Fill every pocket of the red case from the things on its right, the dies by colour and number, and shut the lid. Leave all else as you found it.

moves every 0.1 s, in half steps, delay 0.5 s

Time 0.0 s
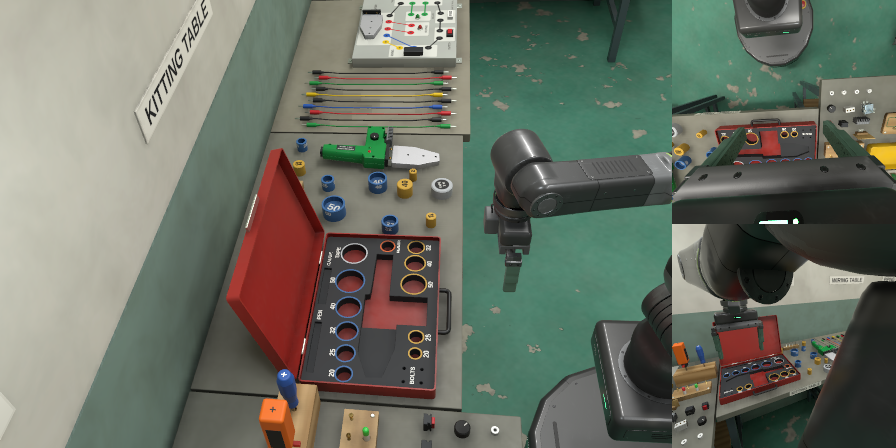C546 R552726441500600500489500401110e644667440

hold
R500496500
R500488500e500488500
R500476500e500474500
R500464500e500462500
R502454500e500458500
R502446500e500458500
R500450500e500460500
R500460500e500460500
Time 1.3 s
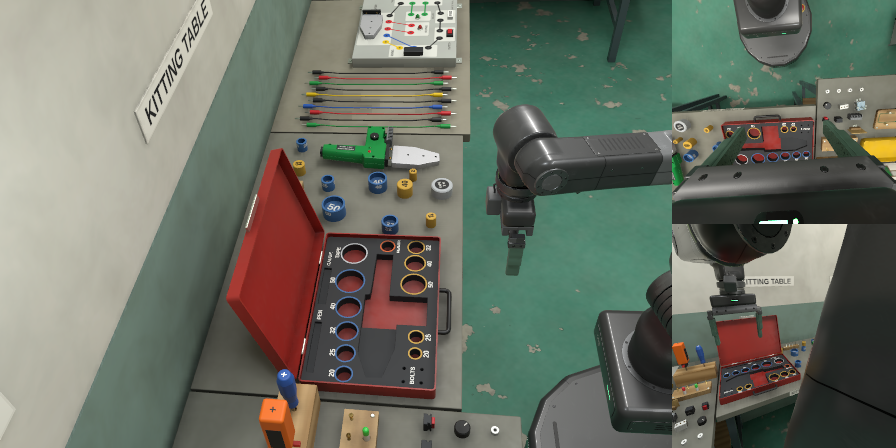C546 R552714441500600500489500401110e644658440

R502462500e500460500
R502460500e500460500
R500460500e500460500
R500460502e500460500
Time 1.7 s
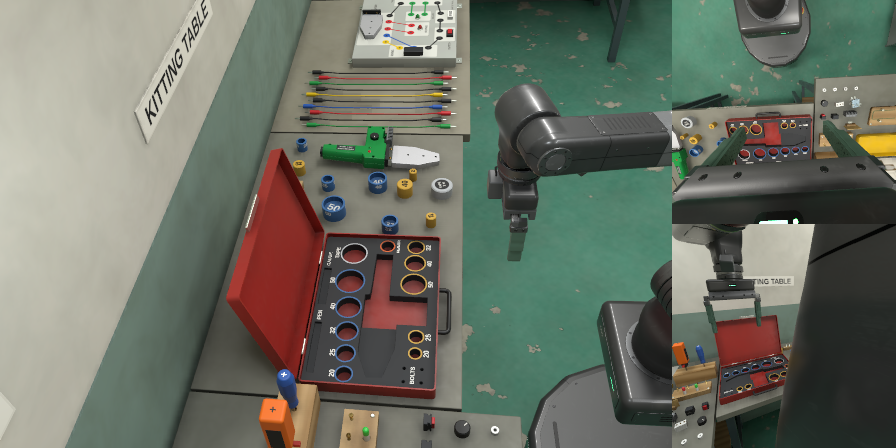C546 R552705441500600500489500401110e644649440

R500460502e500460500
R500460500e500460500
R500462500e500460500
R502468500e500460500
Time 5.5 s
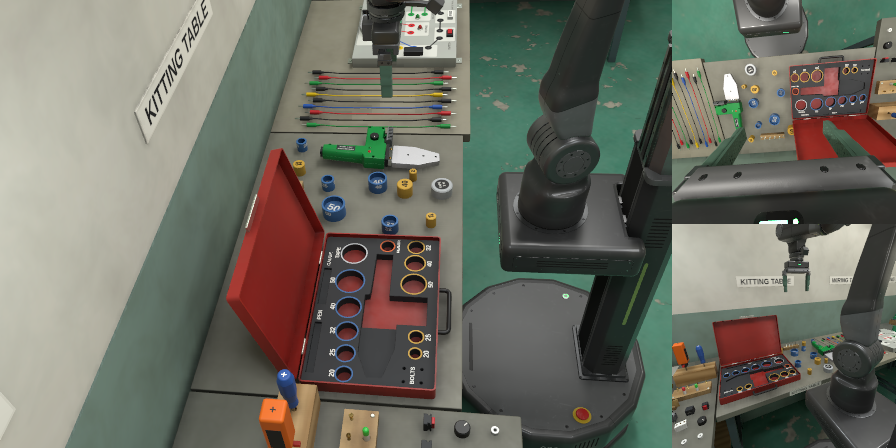C546 R507684525500600500487500401110e600625522

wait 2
R501510508500500500475
R502524518
R503542532
R505560544500500502500
R504572554
R504580560502500502500
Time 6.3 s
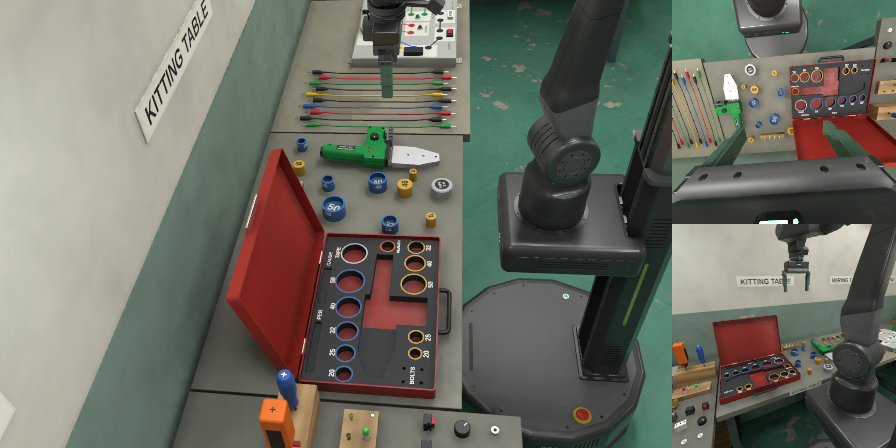C546 R507684525500600500487500401110e600625522

R505584562502500502500
R505584562
R505584562500500504500
R505584562
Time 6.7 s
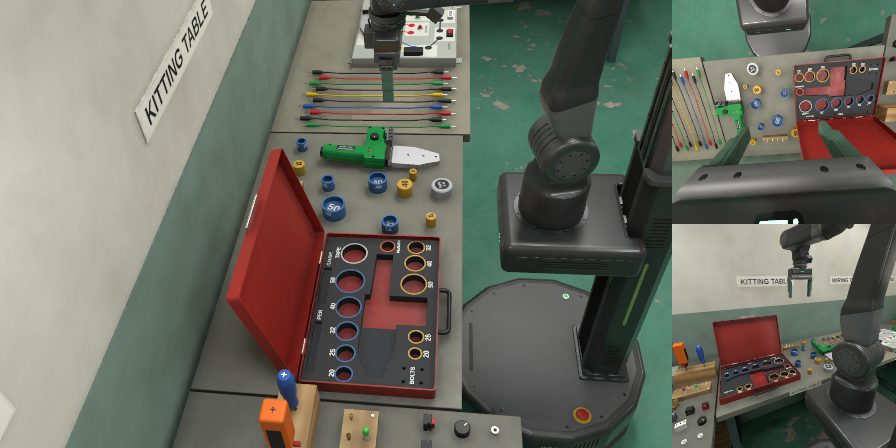C546 R508693531500600500487500401087e599625522

R507582562502500502500
R507582562502500502500
R507584562
R505584562502502502500
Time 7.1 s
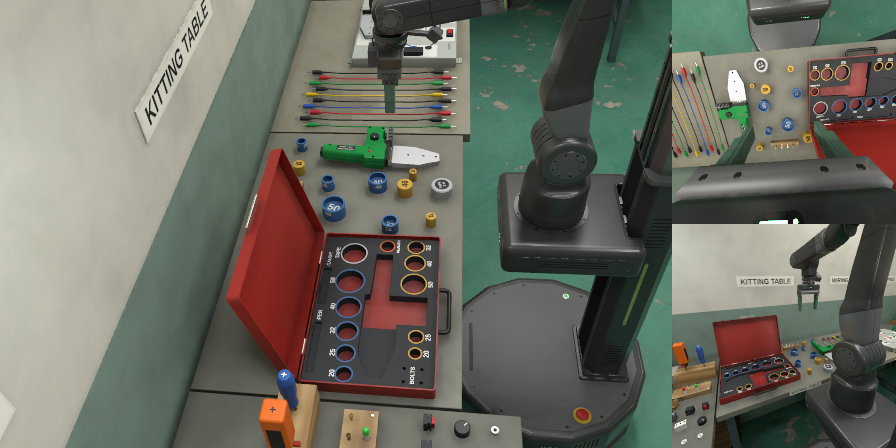C546 R509711545499600500487500401085e594625522

R504582560502502504500
R504582560
R505584562502500502500
R505584562502500502500
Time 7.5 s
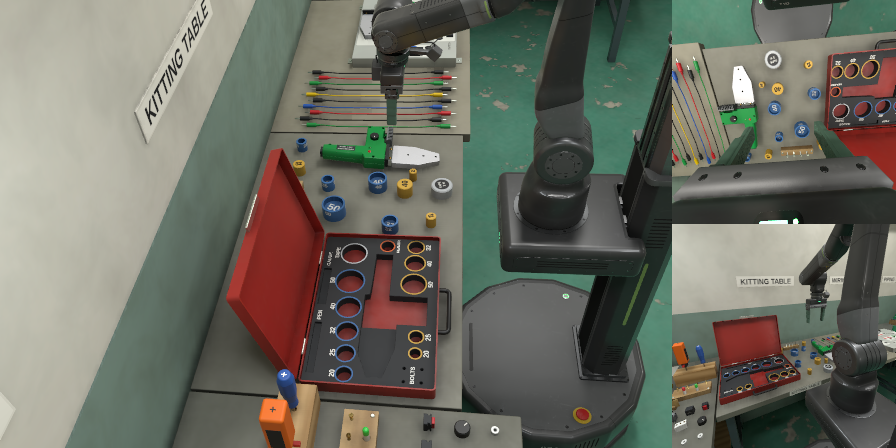C546 R510730558497600500487500401085e584625524

R506582560
R506582560502500502500
R506576554
R505566544502500502500
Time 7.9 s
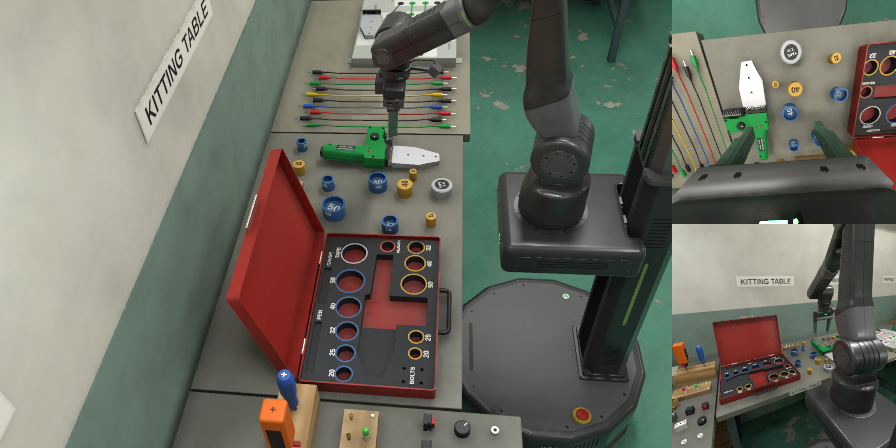C546 R511748572495600501486500401085e570628532

R503548528
R502530516
R503514508
R502504502500500502500
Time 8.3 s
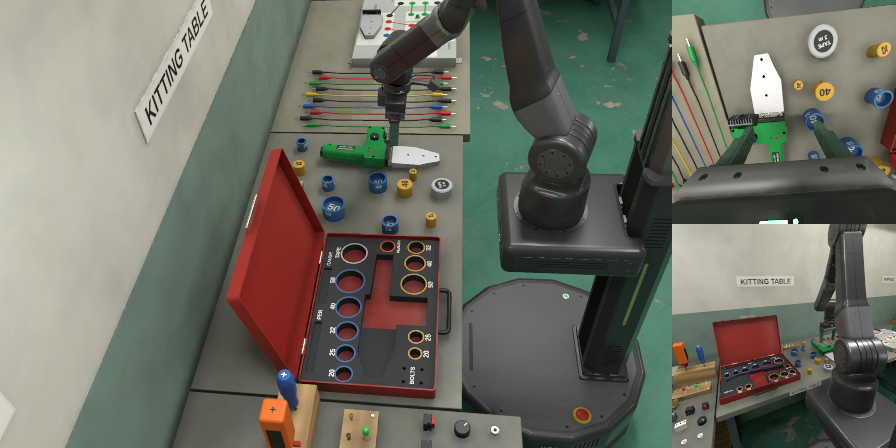C546 R512767585494600502487501401085e555635544

hold
hold
hold
hold
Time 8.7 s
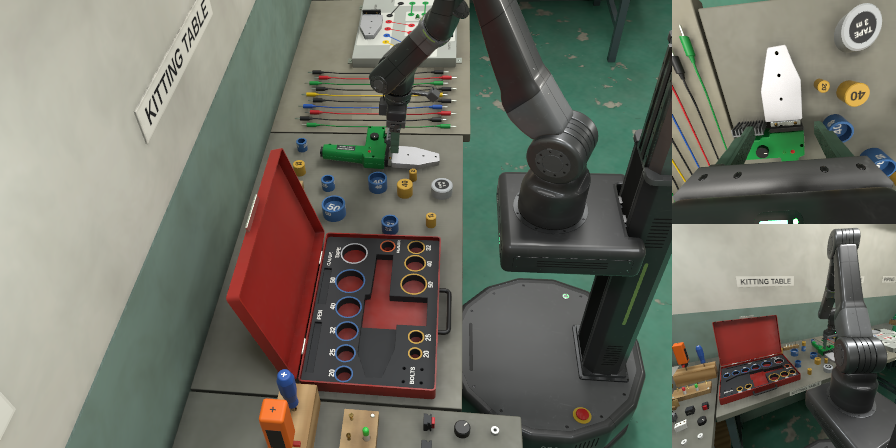C546 R512778592494600502487501401085e547641552

R502498498
R502498496
hold
R502498498
hold
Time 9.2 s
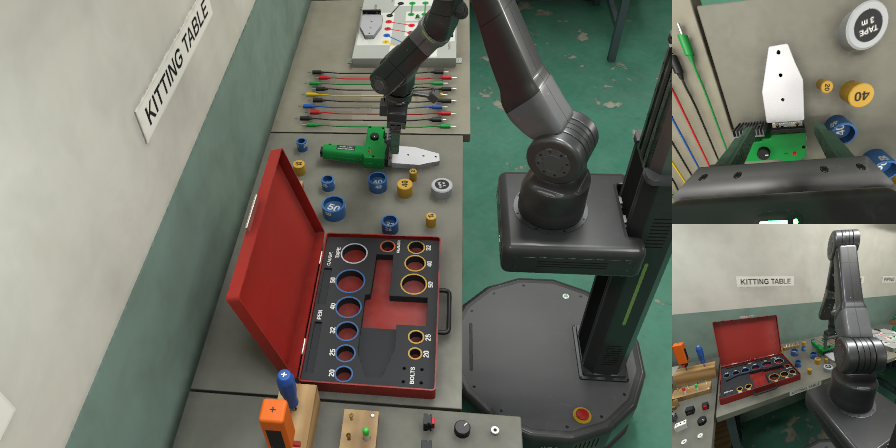C546 R512779593493600502487501401085e546642553

hold
R502506498
R504516498
R504526498
R502534500
R502538498
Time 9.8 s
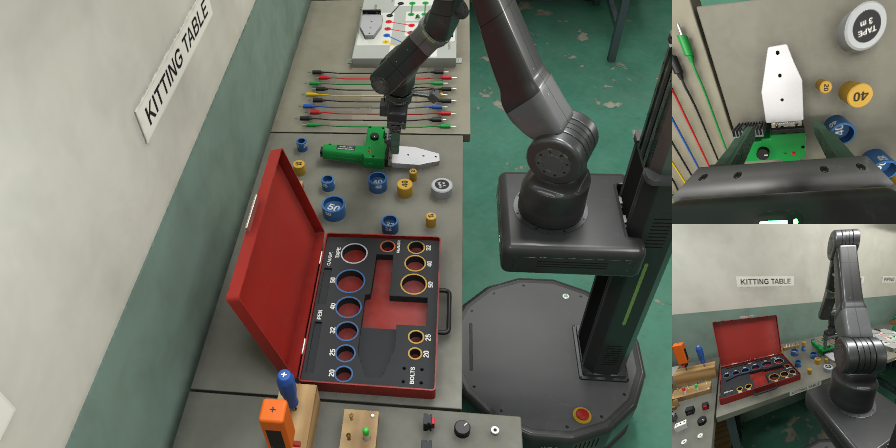C546 R512779592493600502487501401085e547642553

R502536498
R502530498
R502520500
R502508500502500500500
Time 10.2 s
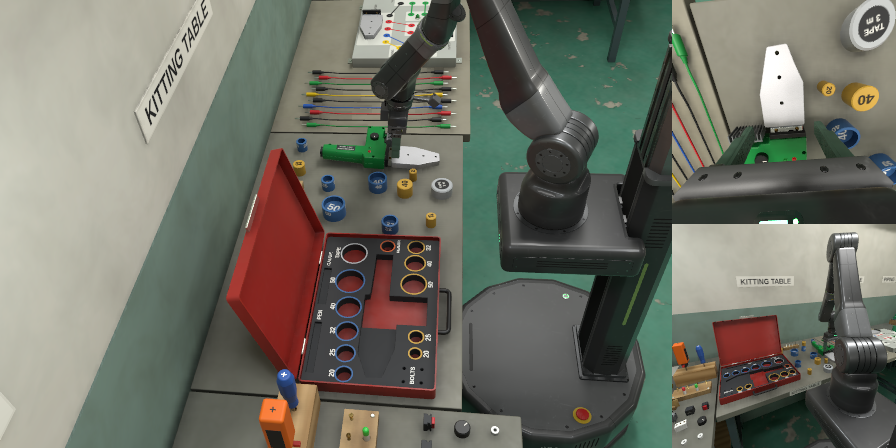C546 R513783592493600502487501401085e544643554

hold
hold
hold
R500500498500500500472
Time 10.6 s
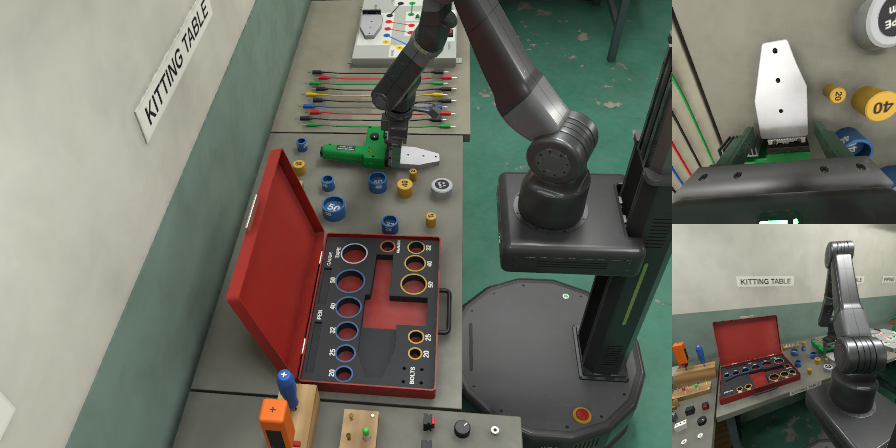C546 R513791592493600502487501401085e539648558

hold
hold
hold
hold
hold
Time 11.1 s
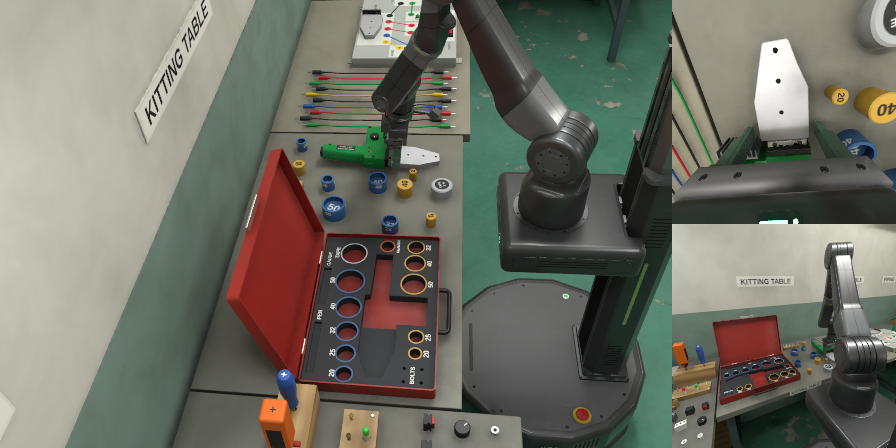C546 R513791592493600503487502401085e538649558

hold
hold
R502490500
R502476500
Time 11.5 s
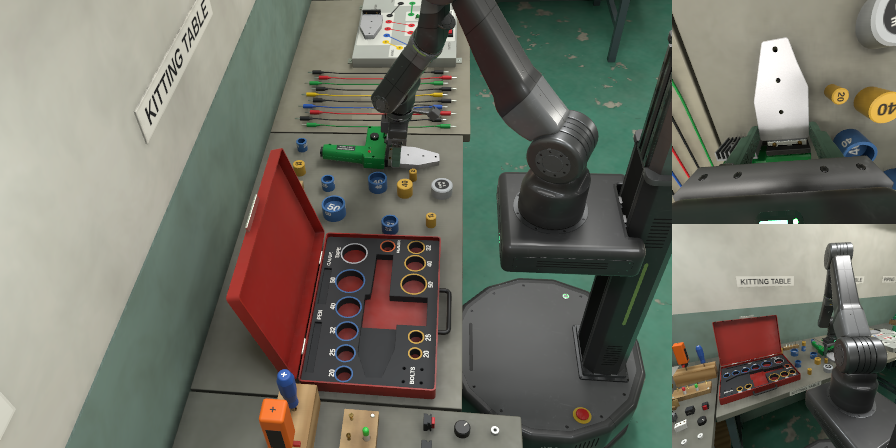C546 R512792592493600503487502401069e538649558

R499454494500502502500
R498432482500506502500
R496420460500512500500
R493428434500520500500
R489450413498526500500
R487472399498532500500
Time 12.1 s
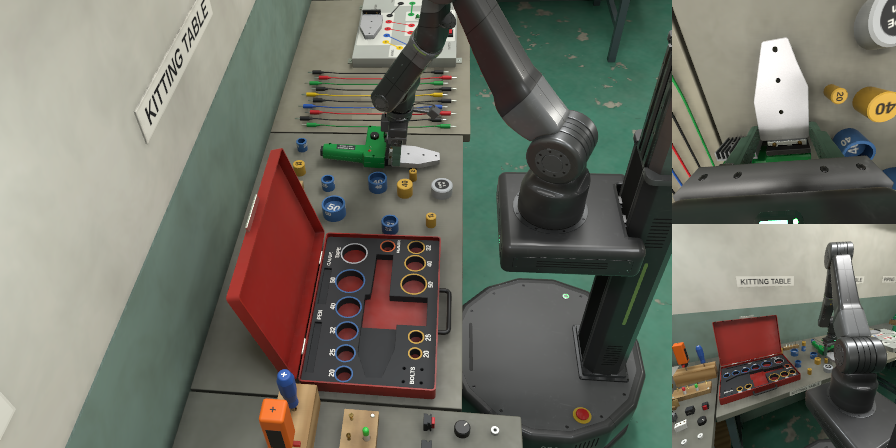C546 R513790592494600502487501401070e539648557

R487486393498534500500
R486494391496534500500
R486496391496534500500
R486496391498534500500
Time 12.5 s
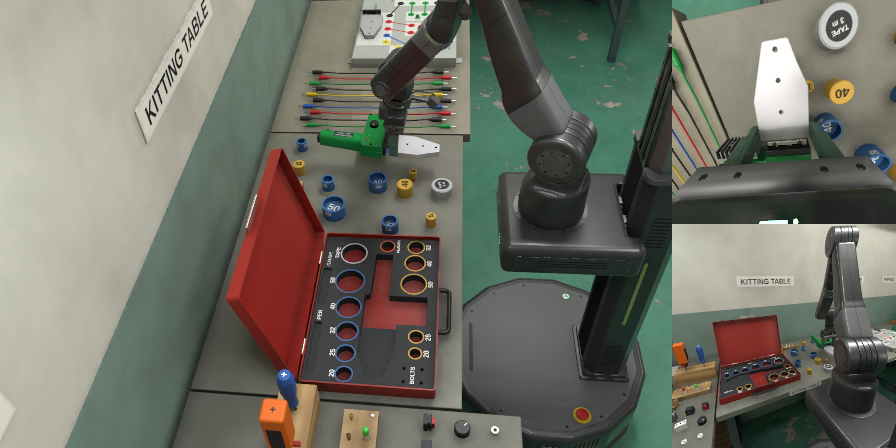C546 R512776584494600503477501403070e548639546

R486496389498534500500
R486498389498534500500
R486498391498534500500
R486496391496534500500
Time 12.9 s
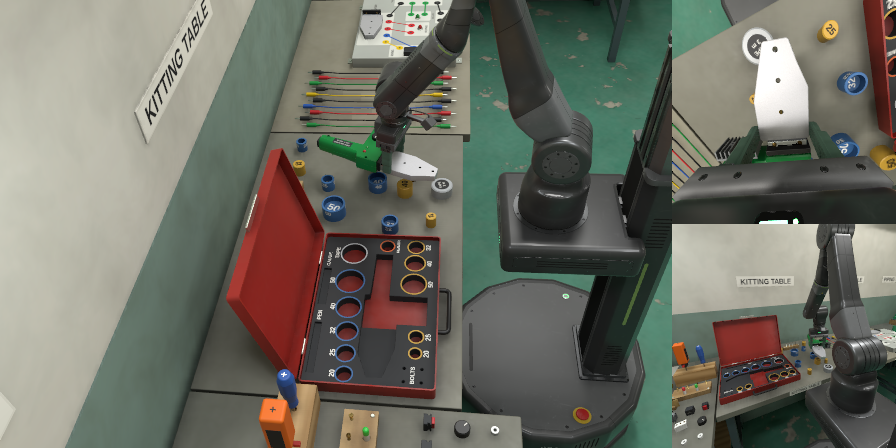C546 R508772562495600502453500412070e551635533

R484496391496534500500
R484496391498534500500
R486498391498534498500
R486498391498534498500
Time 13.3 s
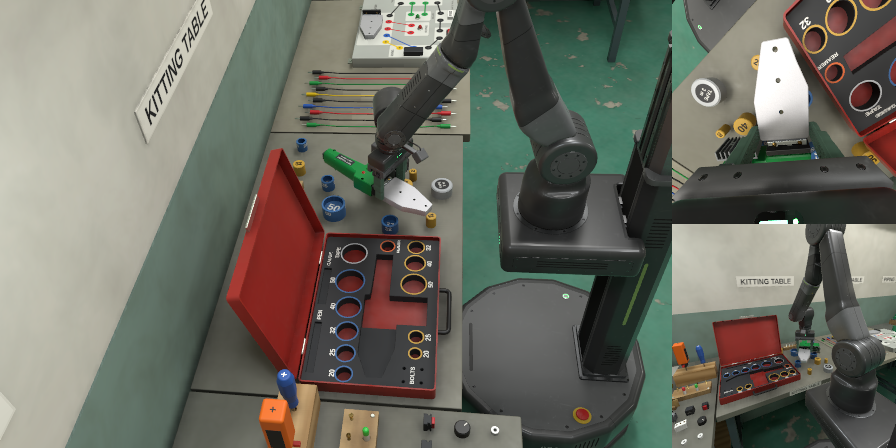C546 R505773538496600502432499427070e551634521

R484496391498534500500
R484496391498534500500
R487498393498534500500
R487498393498534498500
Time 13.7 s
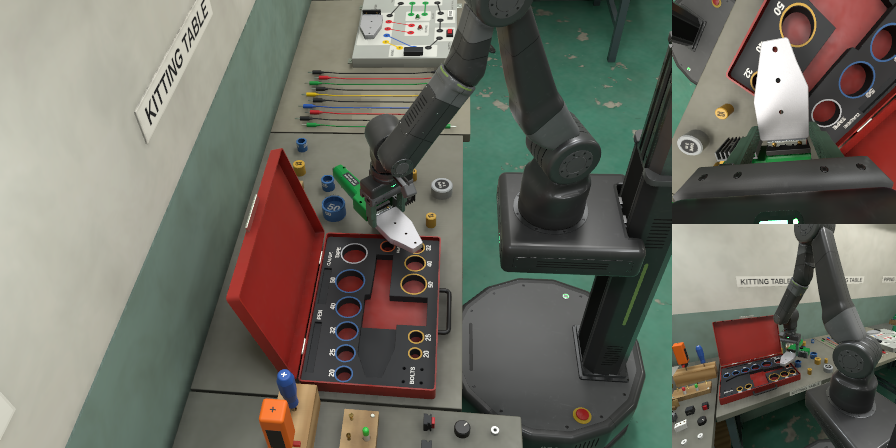C546 R502772514497600501415498447070e552635510

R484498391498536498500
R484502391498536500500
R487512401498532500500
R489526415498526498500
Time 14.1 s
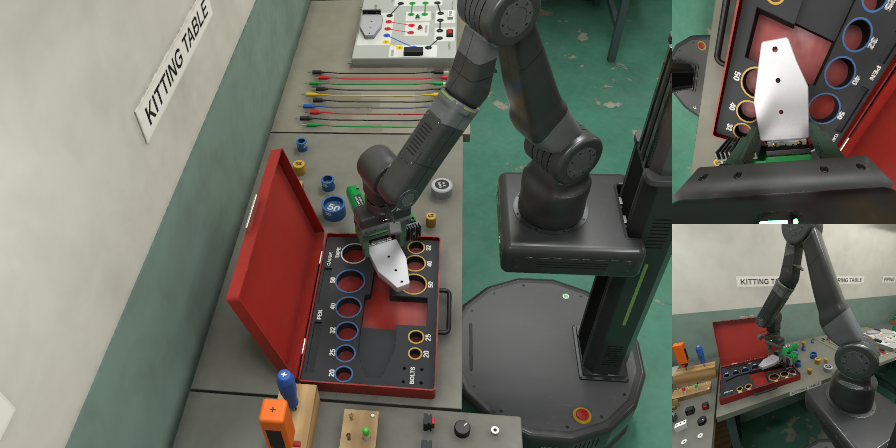C546 R499773491498600501404499472070e551637498

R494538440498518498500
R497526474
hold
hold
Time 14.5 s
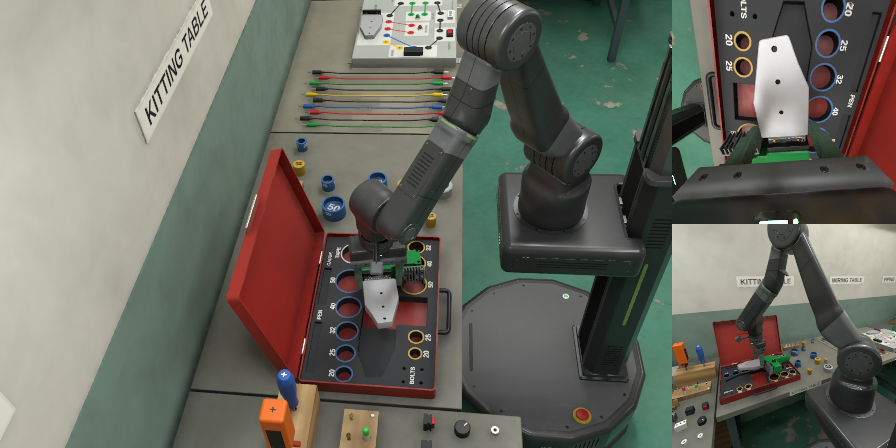C546 R496773467499600501400499499070e549642487

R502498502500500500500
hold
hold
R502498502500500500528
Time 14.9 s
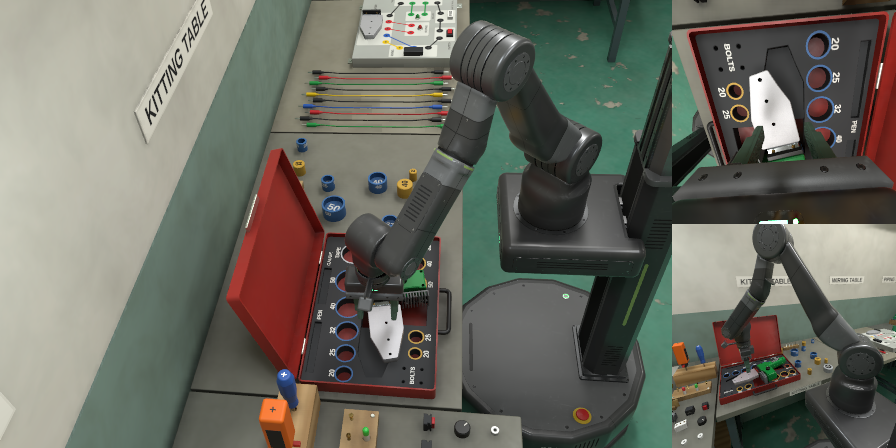C546 R494779454500600500401500512057e546648478

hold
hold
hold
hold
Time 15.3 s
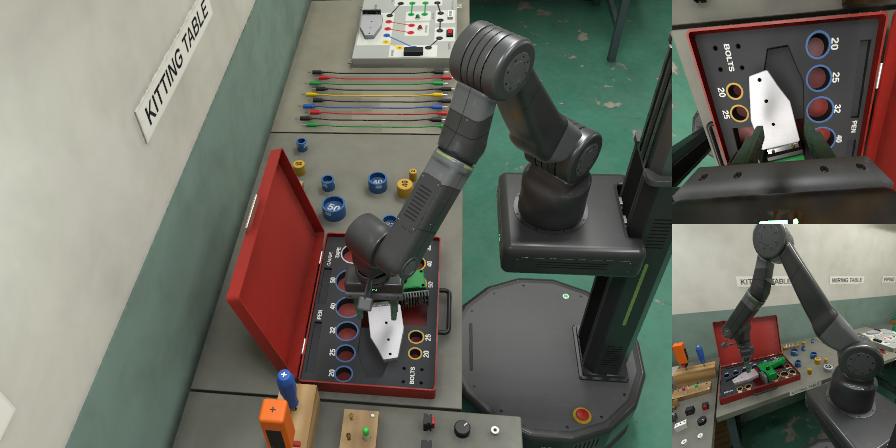C546 R494779454500600500401500512057e546648478

hold
R503498506500498500500
R507498513502492500500
R512500521504486498500
R517502530506480497500
R518508532506478497500
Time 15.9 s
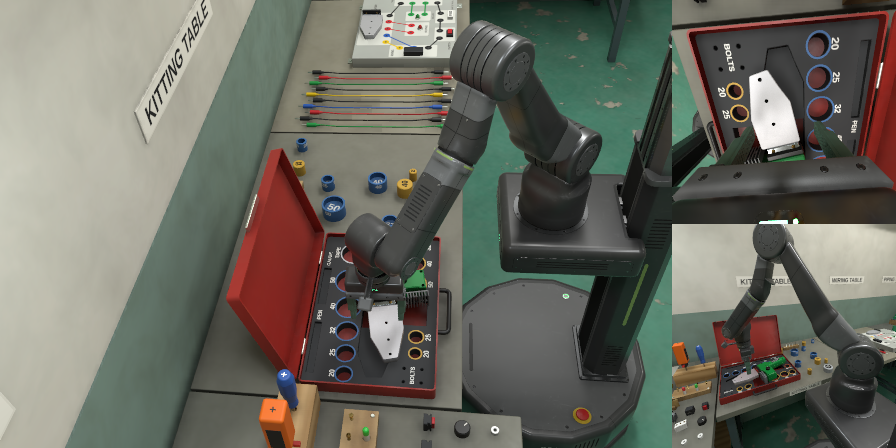C546 R494779454500600500401500512085e546648478

R512520523504484498500
R507530511
R505528506500498500500
R502518502
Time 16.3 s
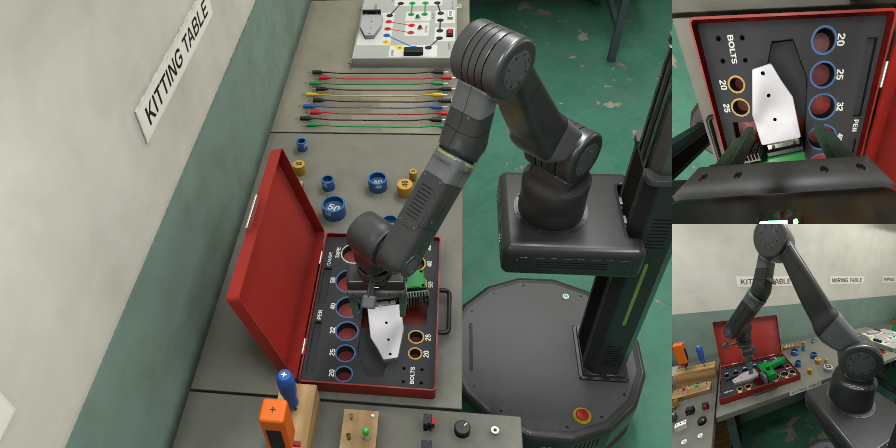C546 R495779456501600502400501507085e546647479

R500508502
hold
hold
hold
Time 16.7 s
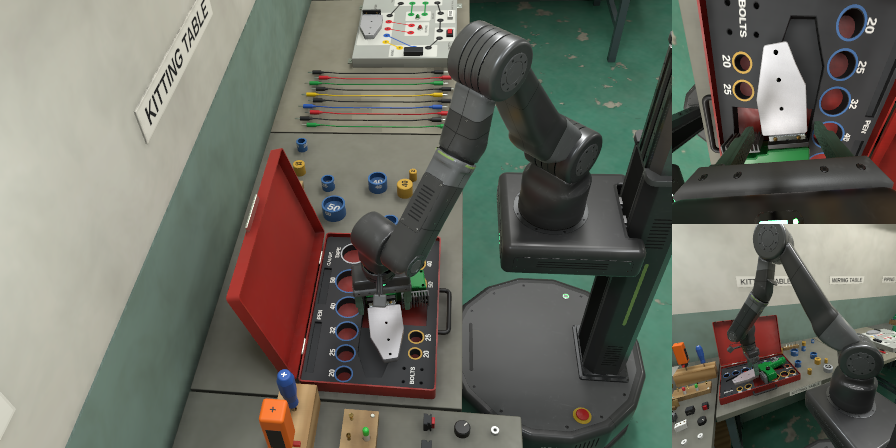C546 R498783461503600505400503495085e544648478

hold
hold
R502498504
hold
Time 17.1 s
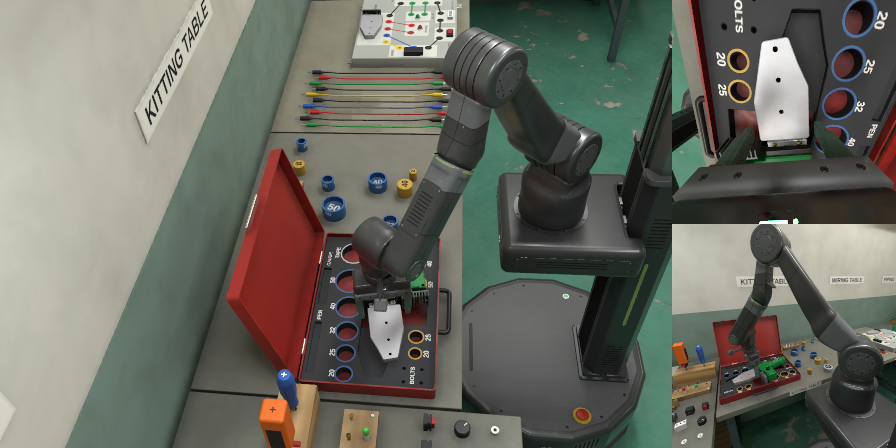C546 R498786461502600505400503495085e543650477

hold
hold
R500500502500500500472
hold
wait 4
